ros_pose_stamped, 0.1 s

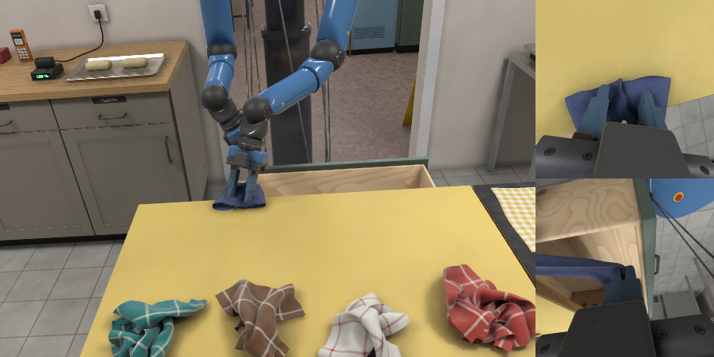R 340 -110 826, 4 46 -89, -100 1 -4, 3. L 537 -152 833, 42 -27 -87, -37 -92 11, 38. Base. Camera 1581 -21 1547, -84 -4 -54, 0 100 -7
right_pose: {position: {x: 0.3401, y: -0.1105, z: 0.8258}, orientation: {x: -0.686, y: 0.687, z: 0.155, w: 0.183}}
right_gripper: {position: 0.0033}
left_pose: {position: {x: 0.5372, y: -0.1519, z: 0.8327}, orientation: {x: 0.951, y: -0.171, z: 0.236, w: 0.100}}
left_gripper: {position: 0.0384}
base: {forward: 0.0000, left: 0.0000, turn_left: 0.000}

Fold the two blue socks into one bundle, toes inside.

right_pose: {position: {x: 0.3280, y: -0.1083, z: 0.8242}, orientation: {x: -0.687, y: 0.685, z: 0.171, w: 0.172}}
right_gripper: {position: 0.0000}
left_pose: {position: {x: 0.5348, y: -0.1514, z: 0.8328}, orientation: {x: 0.951, y: -0.171, z: 0.239, w: 0.099}}
left_gripper: {position: 0.0319}
base: {forward: -0.0001, left: 0.0000, turn_left: 0.000}
